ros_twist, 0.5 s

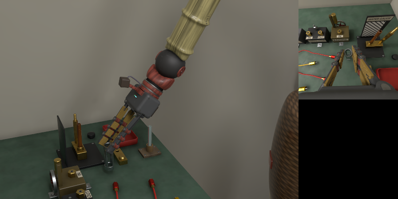R 650 111 98, 53 37 -77, 57 -82 -1, 27. Camera 369 988 654, 18 -89 -42, -98 -20 1

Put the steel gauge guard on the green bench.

twist: {linear: {x: 0.001, y: -0.001, z: -0.031}, angular: {x: 0.00, y: 0.01, z: 0.00}}
gripper: {position: 0.038}
